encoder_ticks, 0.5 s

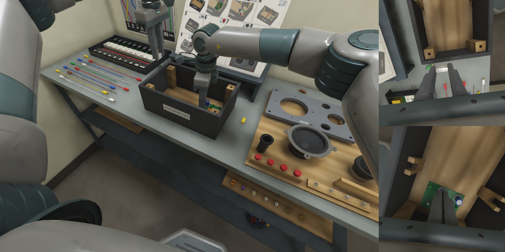R joints 97 -6 -102 69 -79 81 -22, 619 153 857, 0 0 -100, 100 9 0, 3. L joints 111 41 -108 70 106 -91 -73, 714 377 988, 0 0 -100, -99 17 0, 29. Torso joints 608. Base. Camera 128 29 1328, 60 22 -77, 34 -94 0
3148,1975,891,2831,1145,2967,1803,3,3307,2517,817,2848,3250,1011,1219,29,608,0,0,2048

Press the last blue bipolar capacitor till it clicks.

3128,1970,880,2818,1134,2954,1795,6,3303,2512,817,2835,3251,1011,1211,19,607,0,0,2048
